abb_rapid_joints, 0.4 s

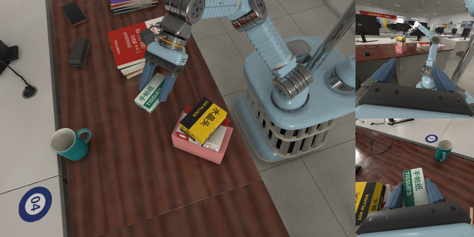R joints -16 -36 -47 64 137 -72 -9, 98 -752 201, 46 -57 -68, -78 -62 0, 55. L joints 12 9 24 92 61 101 76, 362 50 229, -44 -89 -8, -88 45 -12, 94. Torso joints 255. Camera 438 -762 703, -43 9 -90, 30 95 -6
T_ROB_R: MoveAbsJ [-15.9,-36.1,-46.6,64.5,136.7,-71.8,-9.3], vmax, fine, tool0;
T_ROB_R: g_MoveTo 55.2;
T_ROB_L: MoveAbsJ [12.3,9.2,24.4,92.3,60.7,100.5,76.5], vmax, fine, tool0;
T_ROB_L: g_MoveTo 94.0;
Set_torso [254.6];

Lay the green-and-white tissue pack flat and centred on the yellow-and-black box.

T_ROB_R: MoveAbsJ [-12.8,-32.4,-41.9,64.5,137.0,-73.1,-4.2], vmax, fine, tool0;
T_ROB_R: g_MoveTo 52.7;
